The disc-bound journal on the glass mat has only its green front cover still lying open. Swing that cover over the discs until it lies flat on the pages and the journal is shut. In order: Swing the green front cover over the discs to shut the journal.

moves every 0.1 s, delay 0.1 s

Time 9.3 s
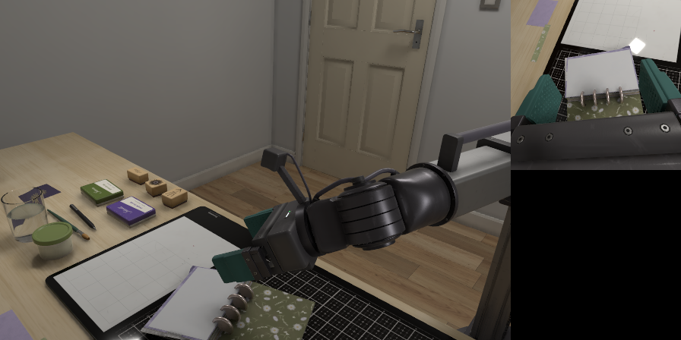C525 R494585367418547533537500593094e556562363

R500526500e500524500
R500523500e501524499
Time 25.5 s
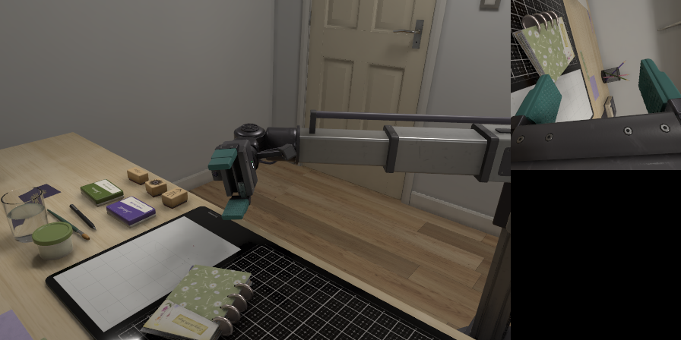C525 R488582405479511403481402493094e523577450

hold
hold
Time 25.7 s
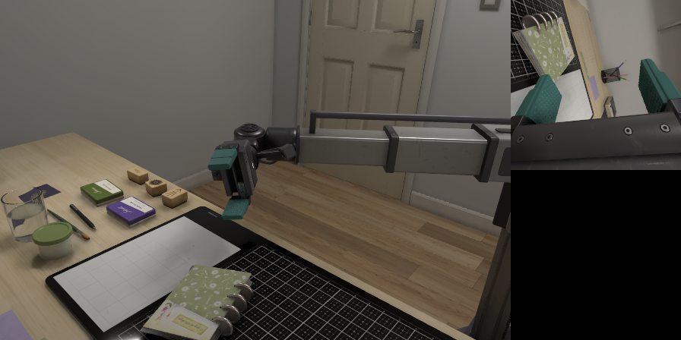C525 R488582405479511403481402493094e523577450

hold
hold
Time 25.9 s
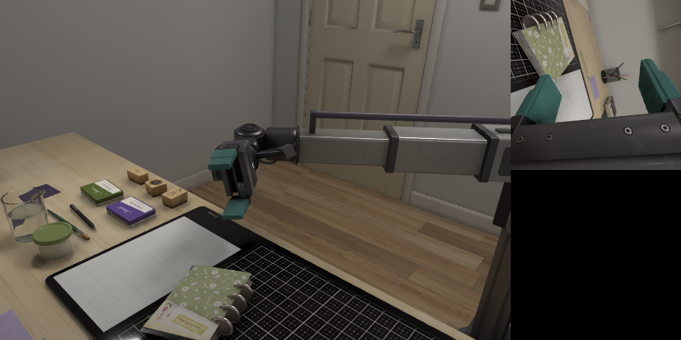C525 R488582405479511403481402493094e523577450

hold
hold
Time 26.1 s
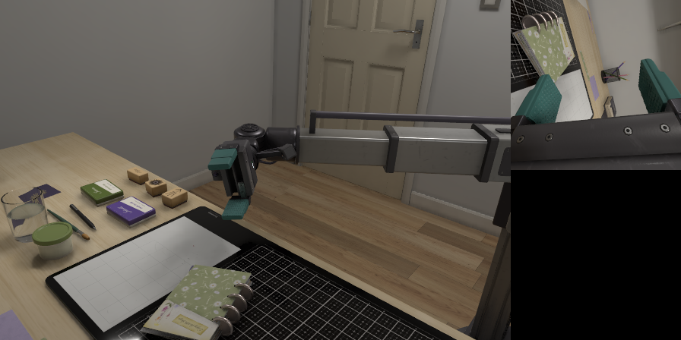C525 R488582405479511403481402493094e523577450

done
